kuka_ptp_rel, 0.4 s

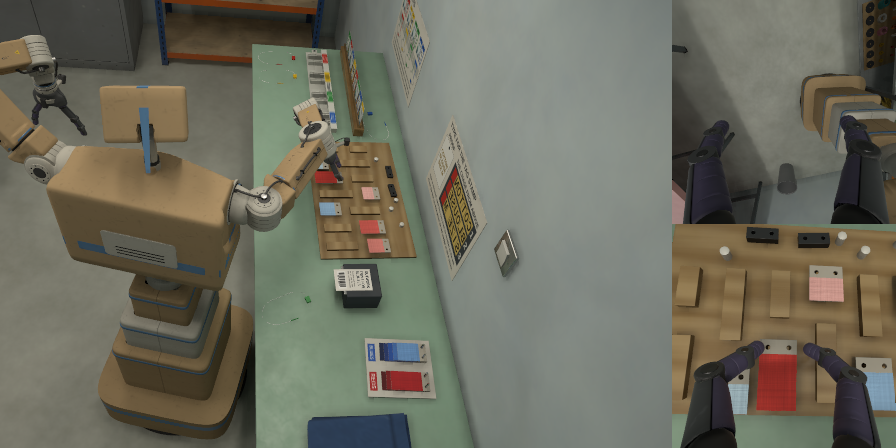R joints 97 23 -122 55 -77 -7 -73, 526 -453 62, 13 -48 -87, -96 -27 1, 45, tips 0 -31 146, 0 31 147. L joints -8 131 19 125 -68 35 -128, 290 415 234, 0 0 -100, 0 -100 0, 126, tips 0 75 146, 0 -74 147. Torso joints 450. Base. Camera -859 -441 1528, 62 -2 -79, 16 -98 15

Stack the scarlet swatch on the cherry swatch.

R: PTP_REL {A1 -2.31, A2 -2.31, A3 -0.23, A4 -2.90, A5 1.40, A6 0.10, A7 0.18}
